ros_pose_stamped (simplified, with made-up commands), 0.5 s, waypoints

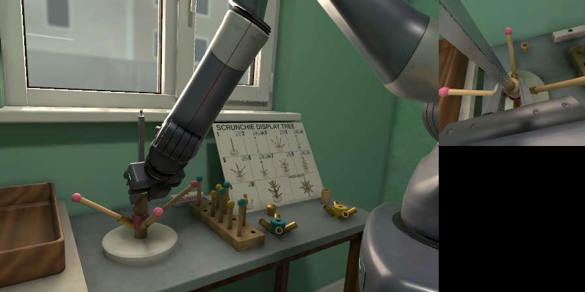R 631 24 119, 66 -27 -70, -38 -92 0, 27. Camera 178 499 357, 47 -87 -17, -87 -48 5
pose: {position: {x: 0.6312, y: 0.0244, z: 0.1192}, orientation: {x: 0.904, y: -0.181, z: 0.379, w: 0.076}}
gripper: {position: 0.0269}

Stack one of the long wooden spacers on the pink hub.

pose: {position: {x: 0.6321, y: 0.0240, z: 0.1185}, orientation: {x: 0.905, y: -0.181, z: 0.378, w: 0.076}}
gripper: {position: 0.0579}
